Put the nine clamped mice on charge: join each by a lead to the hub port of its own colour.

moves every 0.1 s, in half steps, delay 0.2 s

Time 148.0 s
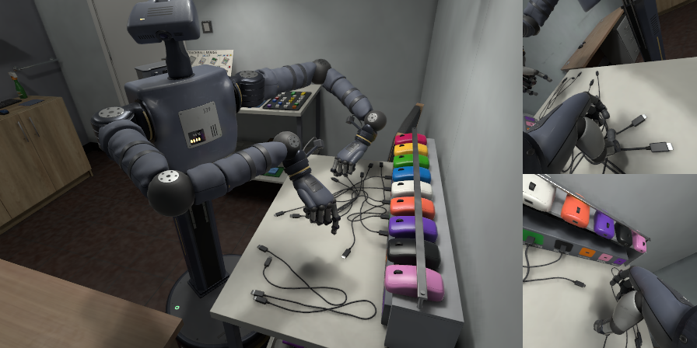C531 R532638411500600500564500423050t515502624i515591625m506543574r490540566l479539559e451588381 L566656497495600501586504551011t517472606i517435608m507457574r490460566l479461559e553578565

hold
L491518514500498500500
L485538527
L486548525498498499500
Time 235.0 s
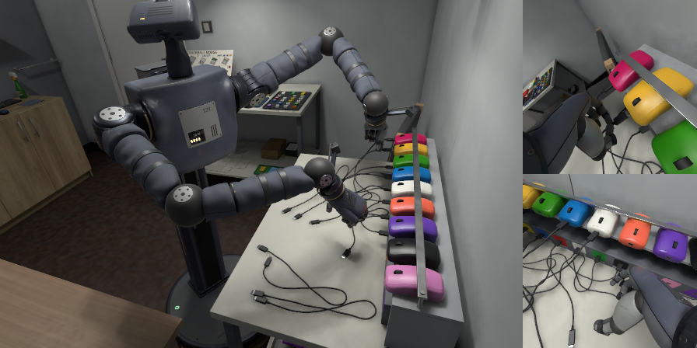C531 R551645427492587548592525471050t515502624i515591625m506543574r490540566l479539559e455601389 L596635498500600492462492408000t517462607i519449608m506455562r490457555l478458551e559548544

L505498497
hold
L507500498t502489494i502510493
L509500497t503487493i503512492
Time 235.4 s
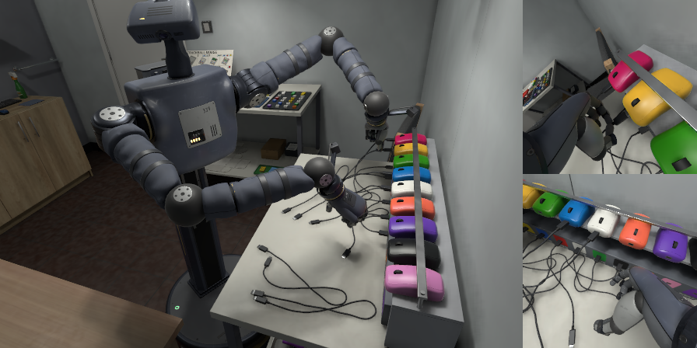C531 R551645427492587548592525471050t515502624i515591625m506543574r490540566l479539559e455601389 L597635498500600492462492408000t517462607i519449608m506455562r490457555l478458551e559548544

Lt503486491i503513490
Lt503484490i503515489
Lt504482489i504516488
Lt504482488i504517487
L505498497
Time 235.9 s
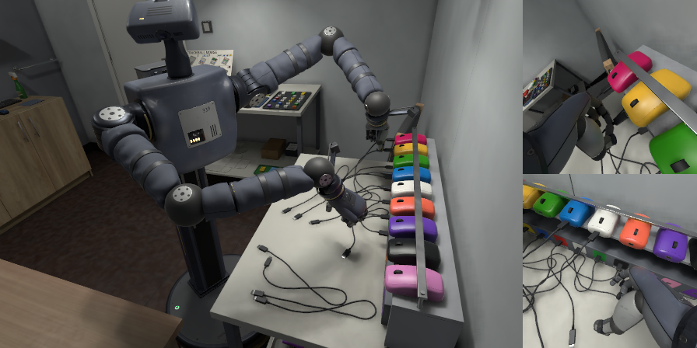C531 R551645427492587548592525471050t515502624i515591625m506543574r490540566l479539559e455601389 L597635498500600492462492408000t517461607i519449608m506455562r490457555l478458551e559548543

Lt504482488
L507496498
L508496496
L508496496
hold
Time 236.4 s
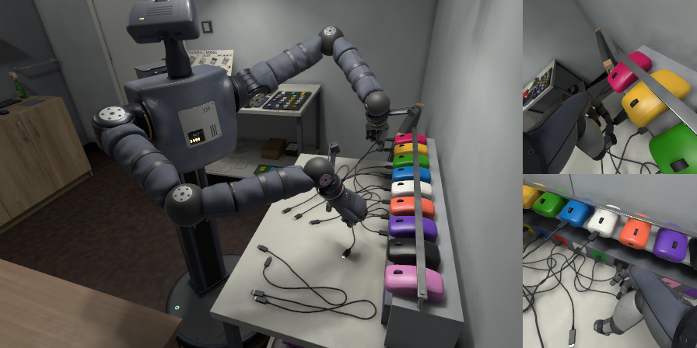C531 R551645427492587548592525471050t515502624i515591625m506543574r490540566l479539559e455601389 L597634498500600492462492408000t516461607i519449609m506455562r490457555l478458551e559548543

L505498497
L507498498
hold
L509500497
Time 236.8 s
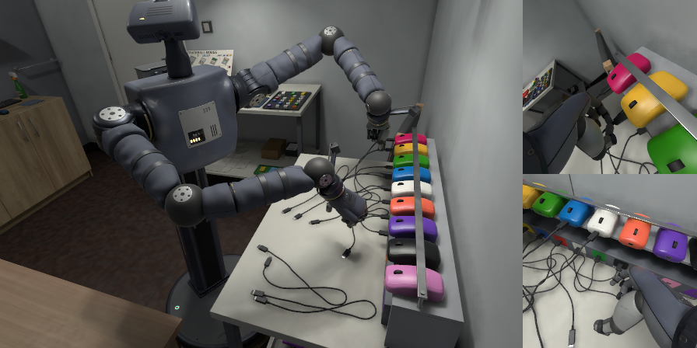C531 R551645427492587548592525471050t515502624i515591625m506543574r490540566l479539559e455601389 L598634497500600492462492408000t517461607i519449609m506455562r490457555l478458551e560547543

hold
hold
R494494479 L504500499r500500501
R487488456 L500500500t503488492i503511491m500500502r500501502l500501501
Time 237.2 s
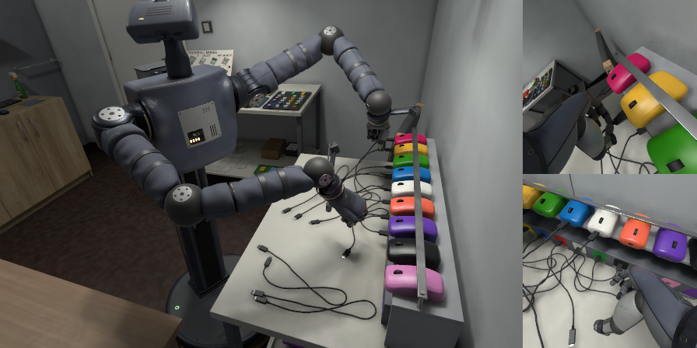C531 R551645427492587548592525471050t515502624i515591625m506543574r490540566l479539559e455601389 L598634497500600492462492408000t516461607i519449609m506455562r490457555l478458551e560547542

R477480434 Lt501499497i500498497m500501507r500502506l501502505
R469474419500498500500 L497498501t501508499i499489499r500501506l501503506
R464468407 L488482505t501510501i498487500m500501509r500501504l501502507
R462466400 L476468509500504500500r500500502
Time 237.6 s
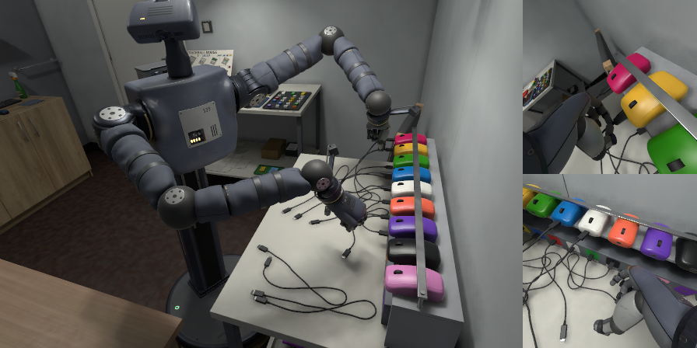C531 R548642419492587548592525471050t515502624i515591625m506543574r490540566l479539559e451600384 L598634497500600492462492408000t517461606i519448608m506456565r490458558l478459552e559547543

R460464399 L465468512501528498500t500504501r500500502
R462464402 L458476512501552496500i500499500r500500502
R464468409 L459490510501566496500t500499500i500501500r500500502
R468472416 L463500505501572496500t500499500i500501500e464502562
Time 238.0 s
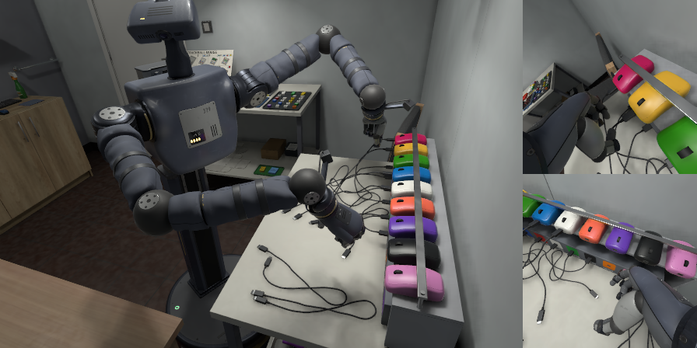C531 R540635397492587548593525471050t515502624i515591625m506543574r490540566l479539559e442596377 L593629499500600492454493412010t517471607i517435608m506457574r490459563l479461559e557547550

R475478431 L463506499500574494500r500501501e455466543
R479482445 L458506493500574494500r500501501e452450533
R487490469 L449510476497574495500
L444512457497574495500
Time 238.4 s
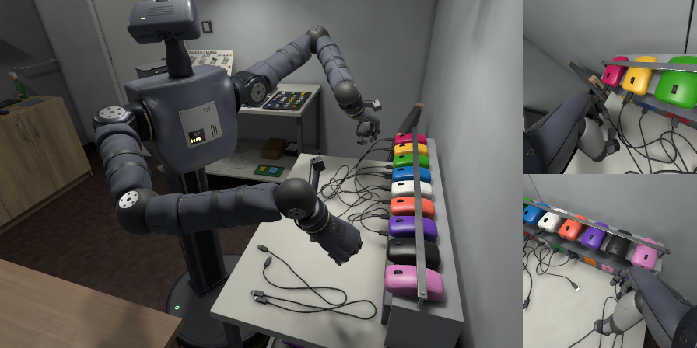C531 R534629379492587548593525471050t515502624i515591625m506543574r490540566l479539559e436592373 L585628500500600492415496447009t517470607i518436608m506457574r490459565l479461559e549547563

L440516437497566497500r500500501
L440518425496556499500
L454516433498538499500
R500500500 L471510453498522499500
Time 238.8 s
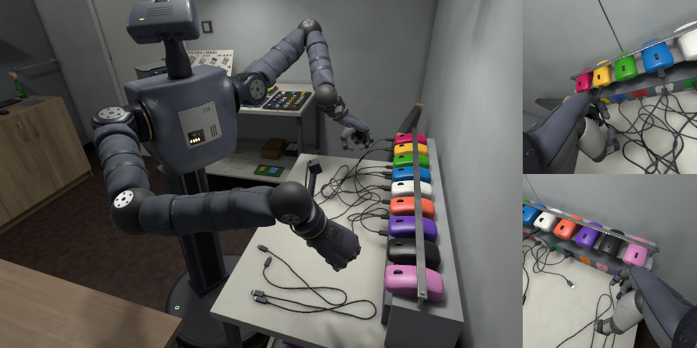C531 R532627375492587548593525472050t515502624i515591625m506543574r490540566l479539559e435591372 L573631491499600491400499499008t517470607i518436608m506457574r490460566l479461559e545544566

L478506464498514499500
L479506466498512499500
L479506468498510499500e521552486
L478506464498512499500e523494461
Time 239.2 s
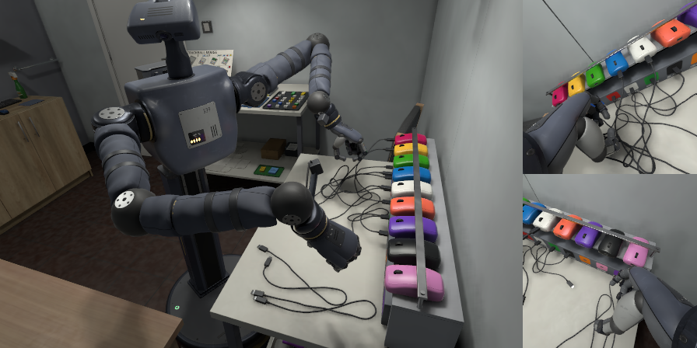C531 R532628375492587548593525471050t515502624i515591625m506543574r490540566l479539559e435591372 L565633479497600490402500521008t517470607i518436608m506457574r490460566l479461559e551557565

L473510452498516499500e528438425
L466510441498518499500
L463514432498522499500
L463520419498528499500
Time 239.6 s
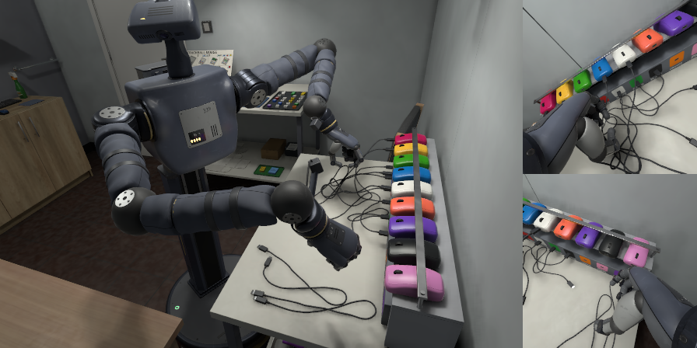C531 R532627376492587548593525471050t515502624i515591625m506543574r490540566l479539559e435591372 L560635471497599490405501530008t517470607i518436608m506457574r490460566l479461559e557556556

L464526407497532501500
L472532401497532501500
L489538400496530499500
L509544404496530499500
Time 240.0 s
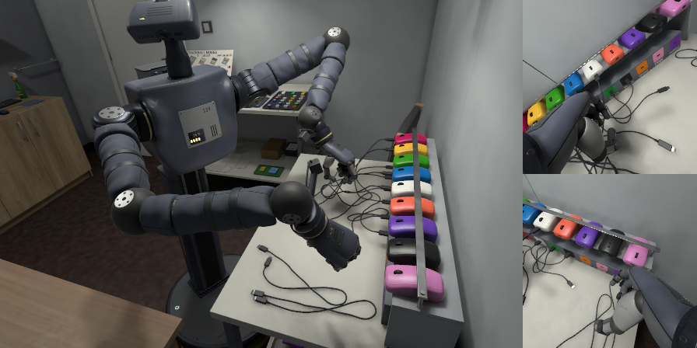C531 R532628375492587548593525471050t515502624i515591625m506543574r490540566l479539559e435591372 L552639453496599490413501549008t517470607i518436608m506457574r490460566l479461559e562547531

L526548412496528501500
L538548420496524501500
L541544431498520499500
L535534448499514497500e496514453
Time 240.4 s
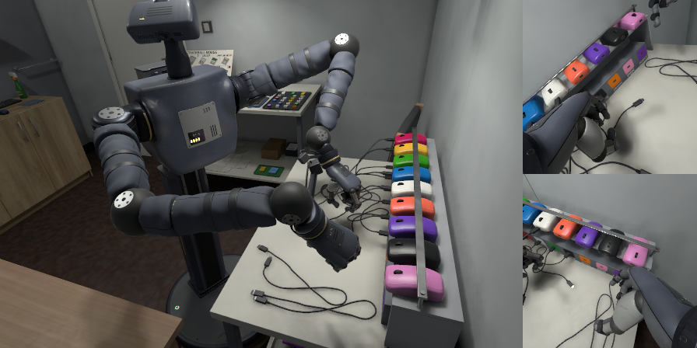C531 R532628375492587548593525471050t515502624i515591625m506543574r490540566l479539559e435591372 L552649432493599489426502567008t517470607i518436608m506457574r490460566l479461559e564550510

L525520466499510497500e493504462
L515508486e495496482
Le499498497
hold
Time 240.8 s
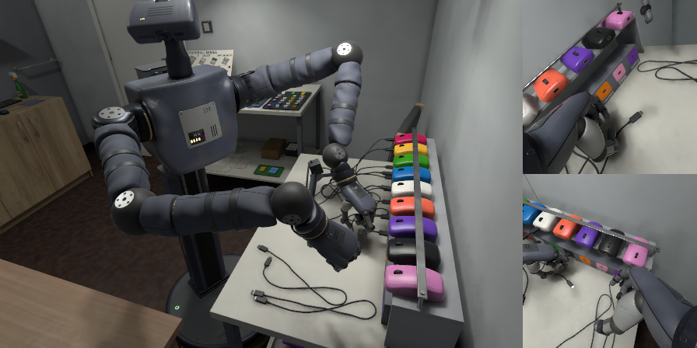C531 R532628375492587548593525471050t515502624i515591625m506543574r490540566l479539559e435591372 L558656420491599490434502575008t517470607i518436608m506457574r490460566l479461559e563553499

hold
hold
hold
R500498500
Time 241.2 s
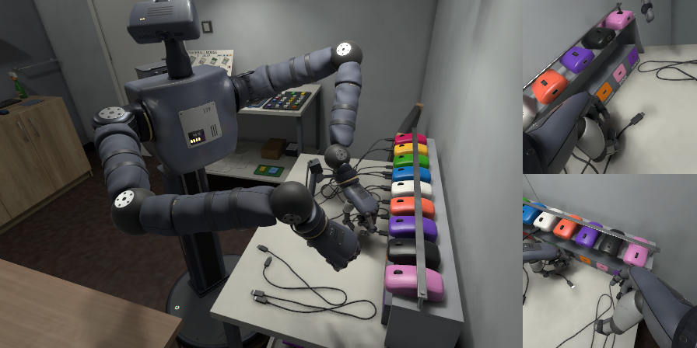C531 R532628375492587548593525471050t515502624i515591625m506543574r490540566l479539559e435591372 L559657420492599489435503576008t517470607i518436608m506457574r490460566l479461559e563553498

Re504506501 Le497500501
Re504512501 Le495500503
Re503514499 L500498500e492500504
Re503512499 Le490500505
Re504514499 Le489502507
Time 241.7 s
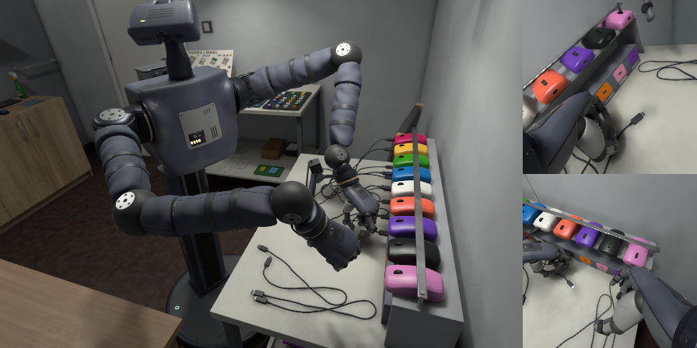C531 R532628375491587548593525471050t515502624i515591625m506543574r490540566l479539559e436593372 L559657420492599489435503576008t517470607i518436608m506457574r490460566l479461559e563553498

Re504516499 Le487502507
R500498500e504518499 Le486502506
Re506518500 Le485502508
Re506518500 Le483502507
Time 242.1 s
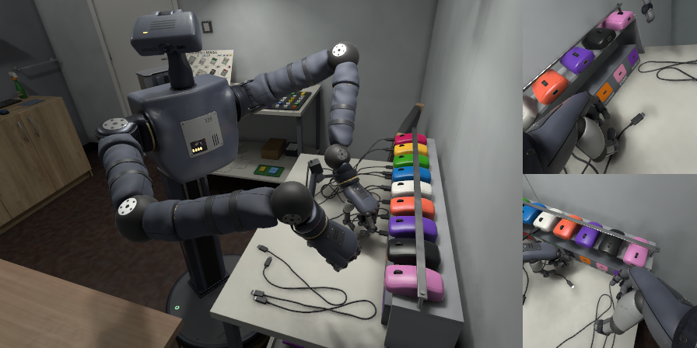C531 R532628375492587548593525471050t515502624i515591625m506543574r490540566l479539559e436596372 L559656420492599489435503576008t517470607i518436608m506457574r490460566l479461559e561554500

Re506518500 Le482502505
Re506516502 L500500500e484504505
R500500500e506512502 Le487506507
Re502508501 L500502500
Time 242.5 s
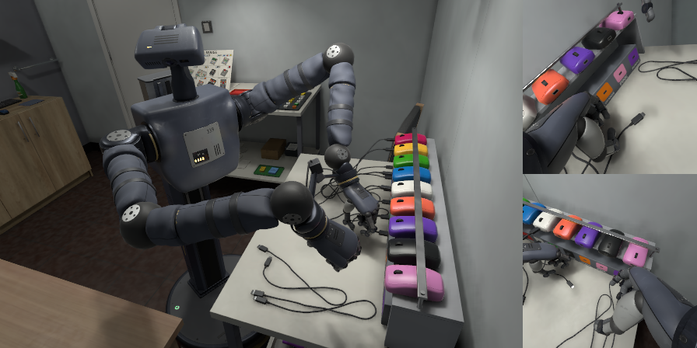C531 R532627375492587548593525471050t515502624i515591625m506543574r490540566l479539559e437600372 L559656420492599489435503576008t517470607i518436608m506457574r490460566l479461559e557554501

Re502506501 Le497504503
hold
hold
hold
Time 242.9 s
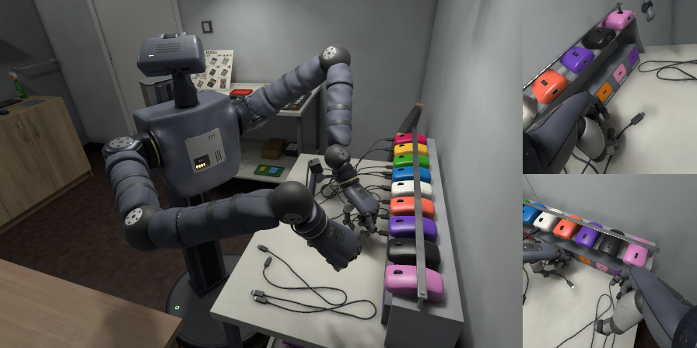C531 R532627375492587548593525471050t515502624i515591625m506543574r490540566l479539559e438602372 L559657420492599489435503576008t517470607i518436608m506457574r490460566l479461559e555555502

hold
L490510491497500501500e509518499
L481520481e520538496
L477530478e524550489
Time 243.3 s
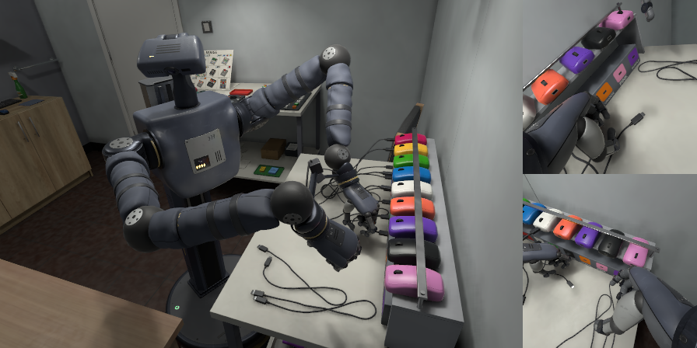C531 R532627375492587548593525471050t515502624i515591625m506543574r490540566l479539559e438602372 L559657419492599489435503576008t517470607i518436608m506457574r490460566l479461559e555555502

L481536479e525556487
L487538488
L495532496
L498524499
